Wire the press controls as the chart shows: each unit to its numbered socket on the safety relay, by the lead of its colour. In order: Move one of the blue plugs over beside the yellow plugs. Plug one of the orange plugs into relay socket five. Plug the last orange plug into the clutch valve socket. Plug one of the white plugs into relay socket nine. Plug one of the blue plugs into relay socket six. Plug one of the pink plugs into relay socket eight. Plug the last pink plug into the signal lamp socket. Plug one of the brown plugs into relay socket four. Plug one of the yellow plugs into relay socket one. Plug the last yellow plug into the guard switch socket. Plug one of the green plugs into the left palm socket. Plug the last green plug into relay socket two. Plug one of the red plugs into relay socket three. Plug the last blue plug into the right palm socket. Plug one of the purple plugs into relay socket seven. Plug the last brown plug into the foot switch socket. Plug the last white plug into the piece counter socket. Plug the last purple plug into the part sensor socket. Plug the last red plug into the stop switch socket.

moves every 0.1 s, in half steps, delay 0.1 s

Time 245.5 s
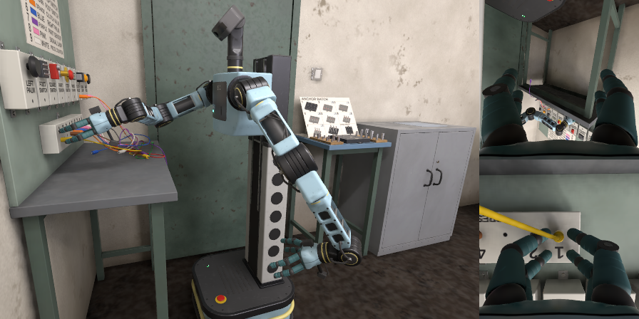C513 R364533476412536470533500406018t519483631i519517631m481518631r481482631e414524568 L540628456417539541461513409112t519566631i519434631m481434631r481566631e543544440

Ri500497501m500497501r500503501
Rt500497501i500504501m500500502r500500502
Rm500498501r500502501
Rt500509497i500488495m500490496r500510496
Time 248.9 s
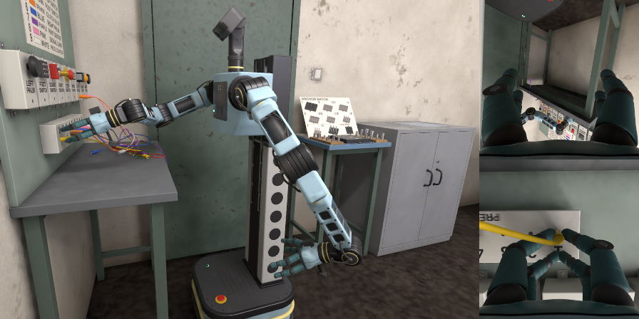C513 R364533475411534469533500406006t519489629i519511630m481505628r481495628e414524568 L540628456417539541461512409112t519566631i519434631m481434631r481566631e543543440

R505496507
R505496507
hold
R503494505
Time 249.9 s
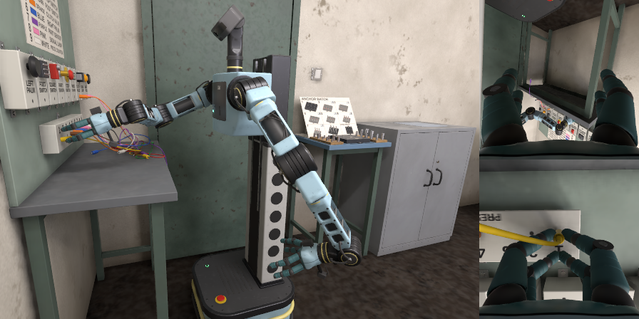C513 R364533476411533469533500406007t519488630i519511630m481505628r481495628e414525569 L540628456417539541461513409112t519566631i519434631m481434631r481566631e543544440

R501496502t500496500i500504500m500504500r500496500
Rt500494500i500506500m500508501r500491501
Rt500492501i500507500m500510502r500489502
Rt500494501m500510502r500490502
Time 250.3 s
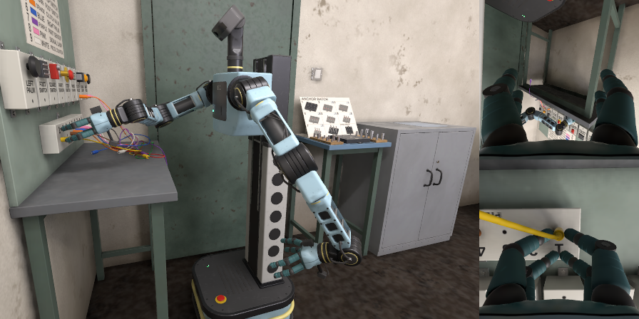C513 R364532476411533469533500406016t519484630i519515630m481509628r481491628e414525569 L540628456417539541461513409112t519566631i519434631m481434631r481566631e543544440

Rt500498501m500508502r500493502
Rr500495501
Rr500497501
hold
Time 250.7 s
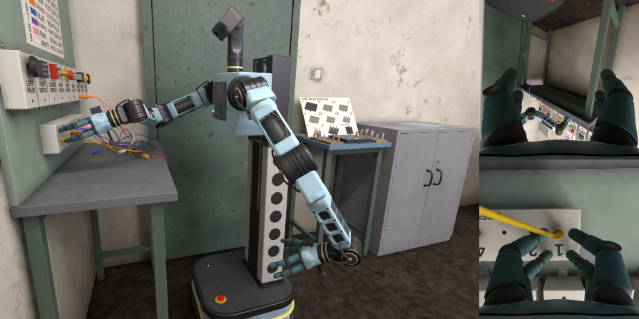C513 R364533476411533469533500406026t519479631i519521631m481520631r481480631e414525569 L540628456417539541461513409112t519566631i519434631m481434631r481566631e543544440

hold
R509494506501500492500
R524488513508500477500
R539478517512500465500
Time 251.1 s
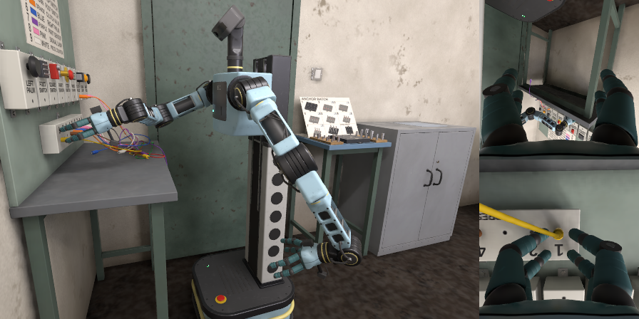C513 R365532476412536469533500406026t519479631i519521631m481520631r481480631e414524569 L540628456417539541461513409112t519566631i519434631m481434631r481566631e543544440

R550470519514500458500
R562456522515500455500
R578438528518500456500e496460471
R576438527513500464500e498462472
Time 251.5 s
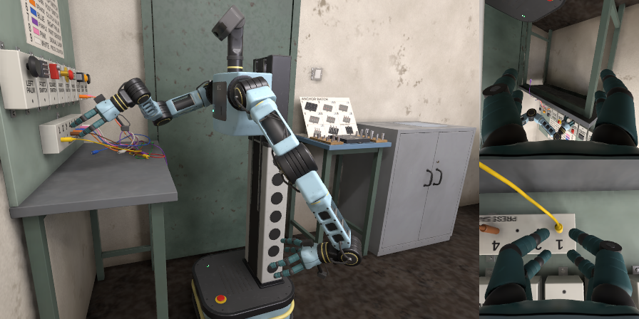C513 R374527479424559473533499406026t519479631i519521631m481520631r481480631e413521567 L540628456417539541461513409112t519566631i519434631m481434631r481566631e543544440

R548458520509500479500
hold
hold
hold
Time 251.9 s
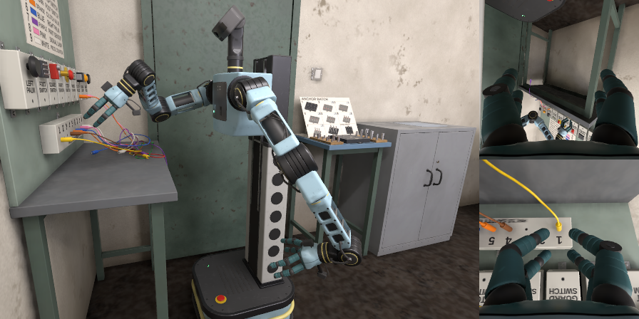C513 R382521482432569476534500406026t519479631i519521631m481520631r481480631e413517564 L540628456417539541461513409112t519566631i519434631m481434631r481566631e543544440

hold
R522514524502472496500
R540528546504444492500
R547530570506426491500
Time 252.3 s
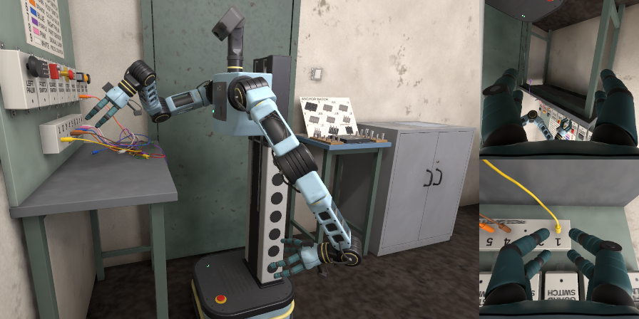C513 R384522484436571471542501409026t519479631i519521631m481520631r481479631e412518565 L540629456417539541461513409112t519566631i519434631m481434631r481566631e543544440

R540524582507420490500
R532518587510418490500
R526512589510416490500
R523510591511416492500
